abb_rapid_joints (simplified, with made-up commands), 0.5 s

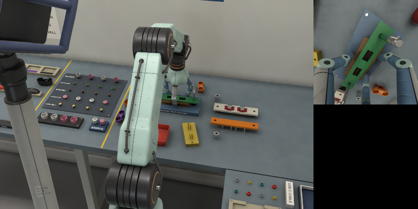R joints 20 37 79 5 54 -3, 528 -203 39, 0 0 -100, 94 -33 -1, 64, tips 0 -40 147, 34 21 146, -34 21 146. Torso joints 192. Base. Camera -628 -8 1002, 76 -7 -65, -12 -99 -2
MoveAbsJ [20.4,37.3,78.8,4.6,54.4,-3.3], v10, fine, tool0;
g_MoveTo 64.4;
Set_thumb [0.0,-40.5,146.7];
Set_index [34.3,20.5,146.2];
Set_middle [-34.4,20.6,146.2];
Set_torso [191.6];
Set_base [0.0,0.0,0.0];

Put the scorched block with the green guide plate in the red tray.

MoveAbsJ [20.4,36.7,78.7,4.5,55.1,-3.3], v10, fine, tool0;
g_MoveTo 45.1;
Set_thumb [0.0,-31.3,145.5];
Set_index [27.6,14.2,144.6];
Set_middle [-27.8,14.1,144.6];
Set_base [0.1,0.0,0.0];
